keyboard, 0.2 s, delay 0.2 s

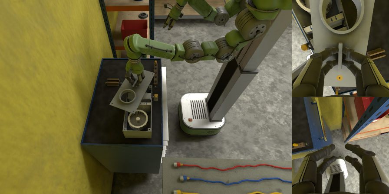R 132 744 1113, -39 91 10, 23 -1 97, 24, tips 18 -20 147, 18 20 147, -18 20 146, -18 -20 147. L -86 770 616, -5 99 -12, -92 0 39, 2, tips 18 9 145, 18 -9 145, -18 -10 145, -18 9 145. Base. Camera 926, -3 83 55, 100 3 0

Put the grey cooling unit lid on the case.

R> x1 L> d6 f3 s32 q7 x2
